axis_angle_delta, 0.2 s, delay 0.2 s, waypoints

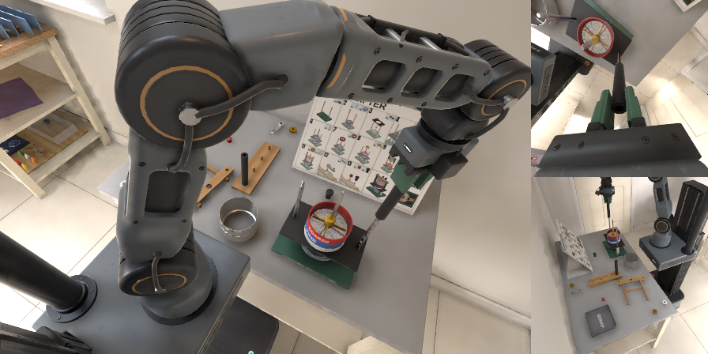R 344 -323 382, 0 0 -100, 69 -72 0, 20. Base. Camera -36 -217 741, 57 25 -78, 45 -89 5

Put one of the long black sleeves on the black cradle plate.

position: 0.0 0.0 -4.1; rotation: 0.90 -0.43 -0.05 0.5; gripper: 0.0
base: 0.0 0.0 0.0
